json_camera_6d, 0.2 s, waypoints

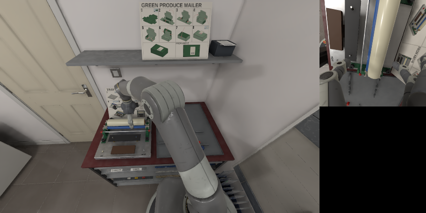R -211 92 816, 0 71 70, -15 -69 70, 119, tips 0 -75 176, 30 124 157, 0 67 178, -30 125 157. Base. Camera 816, 0 -72 -69
{"arm": {"position": [-0.211, 0.092, 0.816], "rotation": [-0.988, 0.106, -0.112, -0.154, -0.693, 0.704], "gripper": 0.119, "thumb": [0.000, -0.075, 0.176], "index": [0.030, 0.124, 0.157], "middle": [0.000, 0.067, 0.178], "ring": [-0.030, 0.125, 0.157]}, "base": [0.000, 0.000, 0.000]}

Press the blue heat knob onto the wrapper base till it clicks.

{"arm": {"position": [-0.167, 0.098, 0.805], "rotation": [-0.972, 0.161, -0.170, -0.234, -0.682, 0.693], "gripper": 0.103, "thumb": [0.000, -0.068, 0.176], "index": [0.030, 0.124, 0.157], "middle": [0.000, 0.055, 0.178], "ring": [-0.030, 0.125, 0.157]}, "base": [0.000, 0.000, 0.000]}
